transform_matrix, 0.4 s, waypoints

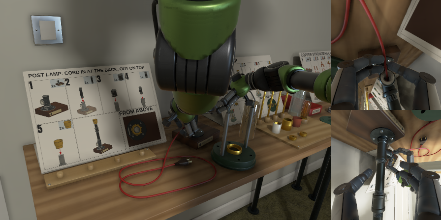R 552 -215 158, 41 69 -59, -89 44 -12, 60, tips 0 -39 145, 12 38 146, -12 38 147. L 575 -119 64, 41 -32 -86, 91 25 34, 7, tips 0 12 129, 12 -11 131, -12 -11 130. Base. Camera -97 336 451, 81 -46 -36, -48 -88 5
right matrix: -0.177 -0.892 0.415 0.552 -0.578 0.436 0.690 -0.215 -0.797 -0.117 -0.593 0.158; gripper: 0.060; thumb: 0.000 -0.039 0.145; index: 0.012 0.038 0.146; middle: -0.012 0.038 0.147
left matrix: -0.107 0.907 0.407 0.575 0.915 0.249 -0.316 -0.119 -0.388 0.339 -0.857 0.064; gripper: 0.007; thumb: 0.000 0.012 0.129; index: 0.012 -0.011 0.131; middle: -0.012 -0.011 0.130
base: 0.000 0.000 0.000

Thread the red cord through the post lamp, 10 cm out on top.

right matrix: -0.177 -0.892 0.415 0.552 -0.578 0.436 0.690 -0.214 -0.796 -0.118 -0.593 0.158; thumb: 0.000 -0.039 0.146; index: 0.012 0.039 0.147
left matrix: -0.227 0.894 0.386 0.573 0.876 0.361 -0.321 -0.094 -0.426 0.265 -0.865 0.047; gripper: 0.025; thumb: 0.000 0.022 0.129; index: 0.012 -0.021 0.130; middle: -0.012 -0.019 0.131
